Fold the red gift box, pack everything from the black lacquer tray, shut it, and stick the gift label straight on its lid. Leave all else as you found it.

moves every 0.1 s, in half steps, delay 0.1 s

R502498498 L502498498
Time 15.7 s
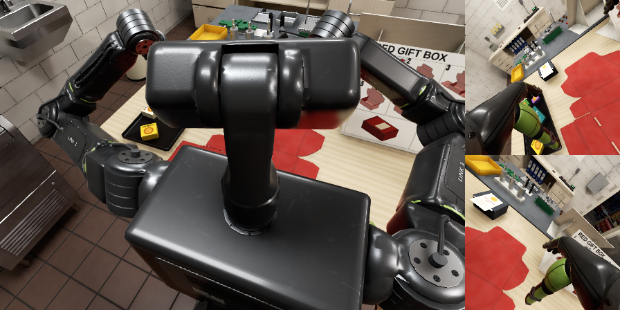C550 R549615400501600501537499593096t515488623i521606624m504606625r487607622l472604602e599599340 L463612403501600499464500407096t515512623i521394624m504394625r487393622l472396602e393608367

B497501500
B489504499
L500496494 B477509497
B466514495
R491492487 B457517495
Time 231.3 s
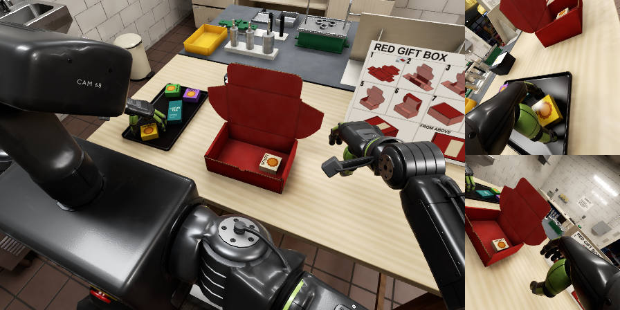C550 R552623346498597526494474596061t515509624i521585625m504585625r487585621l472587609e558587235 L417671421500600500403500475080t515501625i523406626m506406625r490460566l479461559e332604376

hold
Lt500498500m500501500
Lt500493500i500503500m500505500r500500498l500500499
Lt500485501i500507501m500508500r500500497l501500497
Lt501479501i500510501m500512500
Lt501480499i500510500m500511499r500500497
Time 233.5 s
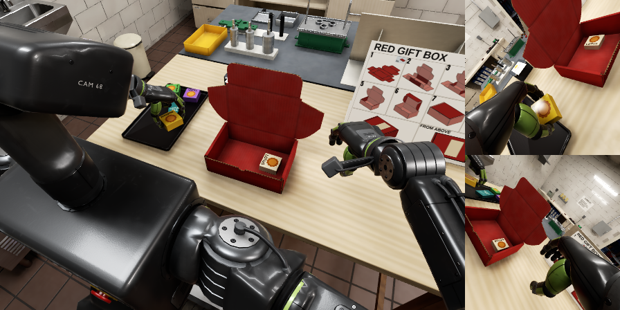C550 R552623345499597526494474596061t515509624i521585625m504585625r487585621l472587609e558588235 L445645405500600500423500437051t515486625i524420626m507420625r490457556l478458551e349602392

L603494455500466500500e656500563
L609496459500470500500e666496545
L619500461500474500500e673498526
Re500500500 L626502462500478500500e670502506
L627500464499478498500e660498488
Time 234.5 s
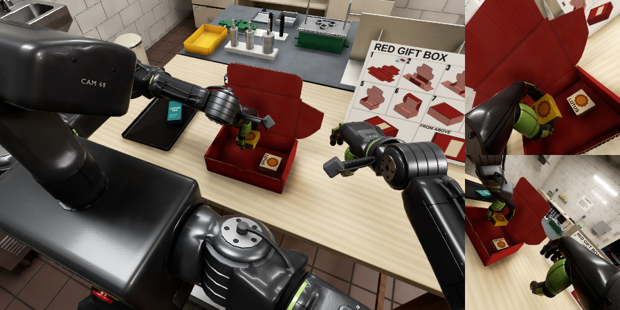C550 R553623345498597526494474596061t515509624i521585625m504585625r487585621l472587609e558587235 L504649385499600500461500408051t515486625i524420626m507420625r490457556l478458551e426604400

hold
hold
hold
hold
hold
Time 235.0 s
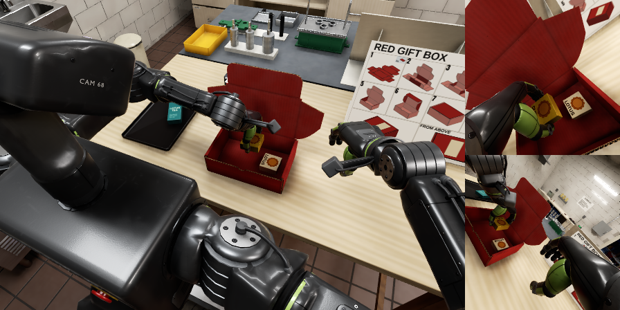C550 R553623346498597526494474596061t515509624i521585625m504585625r487585621l472587609e558587235 L506650385500600500461500408051t516486624i524420626m507420625r490457556l478458551e428605400

hold
hold
L495532498
L495568498
L497580499
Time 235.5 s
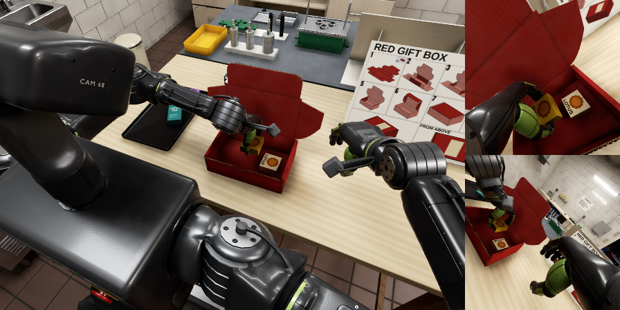C550 R553623345498597526494474596061t515509624i521585625m504585625r487585621l472587609e558587235 L505655385500600500461500408051t516486624i524420626m507420625r490457556l478458551e428606399

L497572499
L497558497
L497544497
L497522499
L497506499
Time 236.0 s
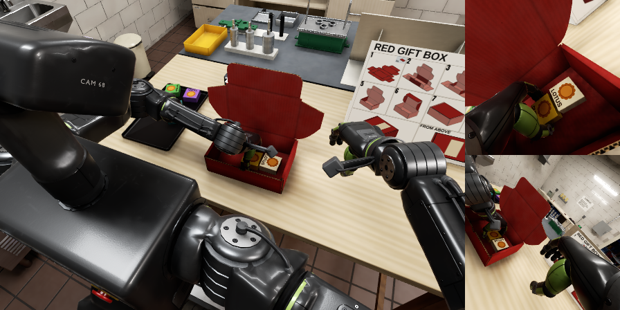C550 R553623346498597526494474596061t515509624i521585625m504585625r487585621l472587609e558587235 L506671385500600501462501408051t516486624i523420626m507421625r490457556l478458551e427617398

Lt500480497i500508499m499512497
hold
Lt500485498i500506499m500509498
Lt500495500i500502500m500503500
Lt500501500i500499500m501499500
Lt500503500i500497500m500497500
Lt500505500i500495500m500495500
Lt500509500i500491500m500491500r500502504l500502503
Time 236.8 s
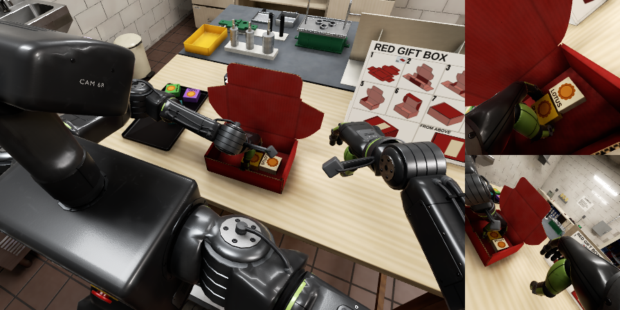C550 R553623345498597526494474596061t515509624i521585625m504585625r487585621l472587609e558587235 L506671385500600500462501408054t516487624i524419625m507419625r490457556l478458551e427617398

Lt499511500i500491500l500501503
Lt499512500i500492500m500496501r500502507l501502506
Li500499500l500501503
Lt499507499i500503500m500501500r500500502l501502504
Lt500495500i500502500m500502500r500501504l501501504
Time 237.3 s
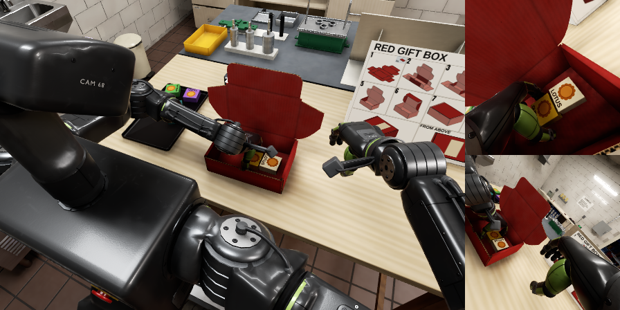C550 R553623346498597526494474596061t515509624i521585625m504585625r487585621l472587609e558587235 L506671385500600501462501408074t515498624i524408626m507411625r490459562l478460556e427617398

Lt500485500i500503500m500505500r500500501l501500501
Lt501477500i499506501m499509500r500500498l500499498
Lt501477499i499507500m499510499r500500497l501500497
Lt501487500i500506500m500505500r500500497l501500498
Lm500504500r500500497l501499498
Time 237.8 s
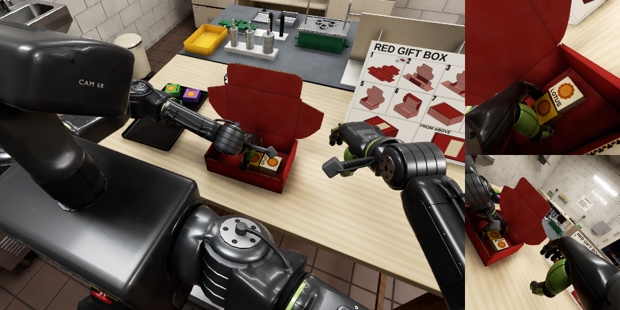C550 R553623345498597526494474596061t515509624i521585625m504585625r487585621l472587609e558587235 L506671384500600500461500408055t515485624i523414626m506417625r490459562l479460556e427617398

Lt500503500i501499499m501500500l500500498
Li500498500r500499499l500499499
Lr500500502l500500502
L496494500i500499500l500500502
L496450500t500500501i500501500r500501500l500501500e503466507
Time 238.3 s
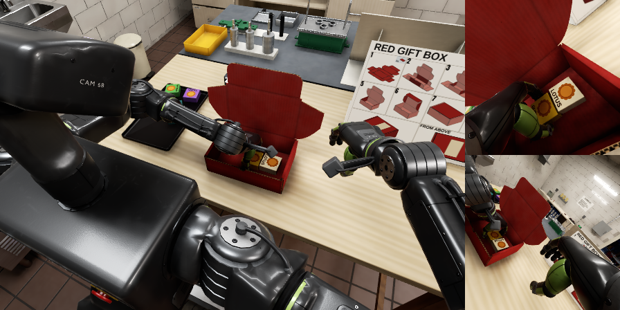C550 R553623346498597526494474596061t515509624i521585625m504585625r487585621l472587609e558587235 L506671385500600500462500408055t515486624i524414625m507417625r490459560l479460555e427617398

L496402502t500499500i500500499m500499500r500500498l500500499
L484386503500502500500t500502500i500497500m500497500
L464402508498506501500t500511500i500492500m500492500r500500502l500500501
L430438519500516500500t500511500i500494500r500500502l501501502
L396470528500524500500i500497500l501501503e385482533
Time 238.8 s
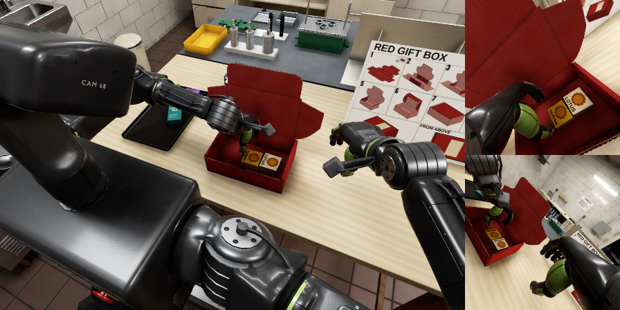C550 R553623345498597526494474596061t515509624i521585625m504585625r487585621l472587609e558588235 L502650386500600500460500409062t515489625i524411625m507414625r490459560l478460555e424606401

L376488533498526501500r500500502e354490527
Re499500498 L372492532498526501500l500500502e341492513
L380494535500528500500r500500502e337494495
L389494540500528500500r500500502l500500502
L404494550500530500500r500500502
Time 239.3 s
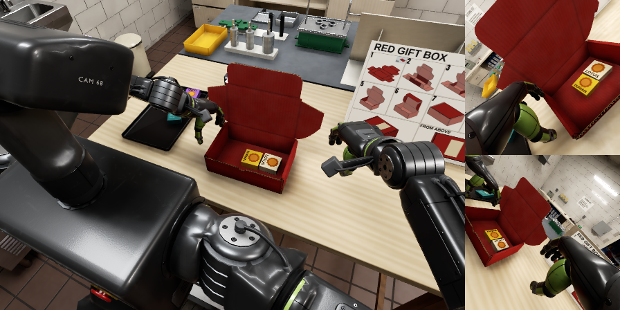C550 R552623346498597526494474596061t515509624i521585625m504585625r487585621l472587609e558587235 L472646395500600500439500421074t515497625i524408625m507409625r490460563l479461558e385603406

L417500564500532500500r500500502
L432500577500536500500
L444502585500536500500
L450504587500536500500
L450504589503538501500
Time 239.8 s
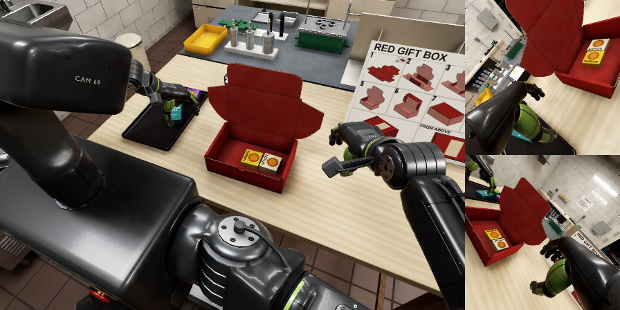C550 R552623345498597526494474596061t515509624i521585625m504585625r487585621l472587609e558587235 L451646413500600500417500443074t515497625i524408625m507409625r490460566l479461560e354602395

L450504589503538501500
L450504587503536501500
L450504587502536499500
L454508583501536502500
L473524565501530502500
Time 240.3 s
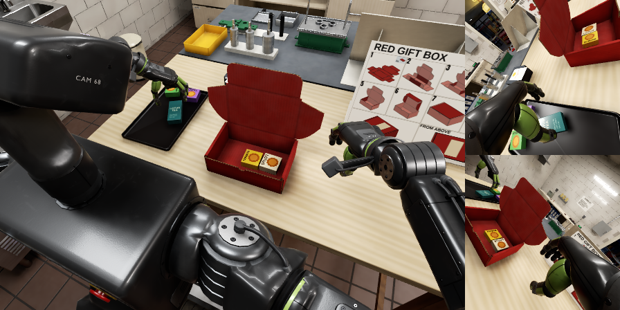C550 R552623346498597526494474596061t515509624i521585625m504585625r487585621l472587609e558587235 L438647436500600500403500475074t515497625i524408625m507409625r490460566l479461560e350603393

L491538544501520502500
L499530522503510501500
hold
hold
L497496497500500500500
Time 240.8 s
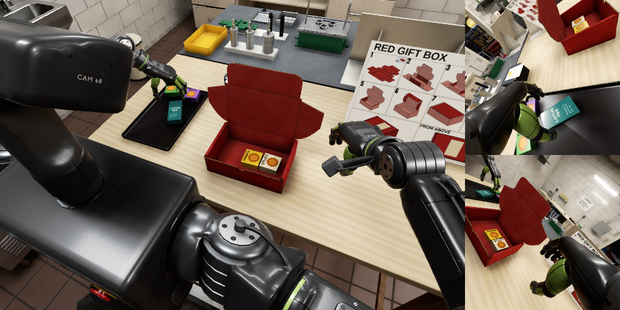C550 R553623346498597526494474596061t515509624i521585625m504585625r487585621l472587609e558587235 L435654447500600500400500491074t515497625i524408625m507409625r490460566l479461560e356607396

hold
hold
hold
hold
L505526496500502500500
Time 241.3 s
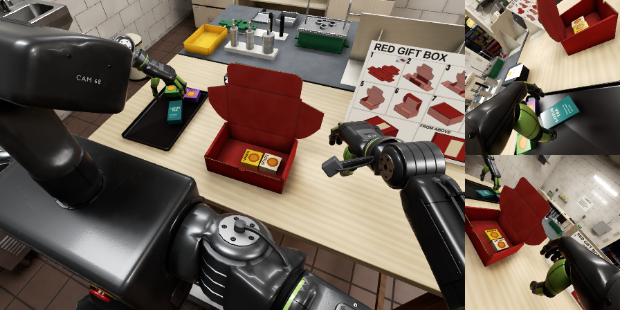C550 R553623346498597526494474596061t515509624i521585625m504585625r487585621l472587609e558587235 L435653447500600500400500491074t515497625i524408625m507409625r490460566l479461560e356607396

L508554494500504500500
L507562492
L505554496500502500500e504516500
L501550497
L499542498
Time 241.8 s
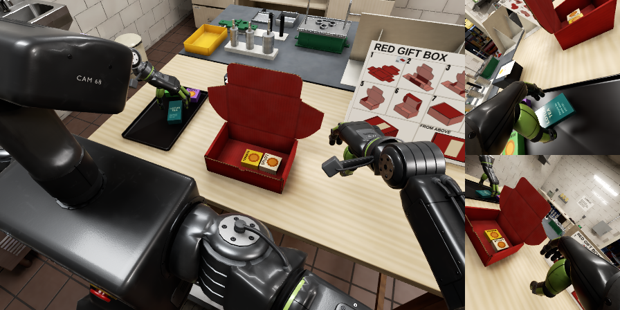C550 R553623346498597526494474596061t515509624i521585625m504585625r487585621l472587609e558587235 L437666446500600500400500493074t515497625i524408625m507409625r490460566l479461560e358611396

L497524497502500499500
hold
Lm499499501
Lt500501500
Lt500495500i500507500m500506501
Lt500489500i500513500m500512501
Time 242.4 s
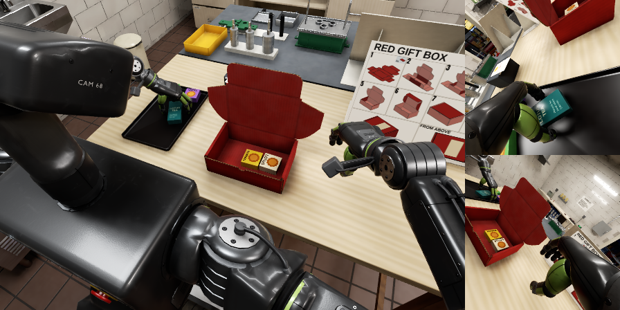C550 R553623345498597526494474596061t515509624i521585625m504585625r487585621l472587609e558588235 L437671446501600500400501494073t515497624i524408625m506409625r490460566l479461560e358613396

Li500512500
Lt500489500i500512500m500512500
Lt500490500i500505500m500511500
Lt500491500i500505500m500505500
L497506499t500496500i500501500m500505500
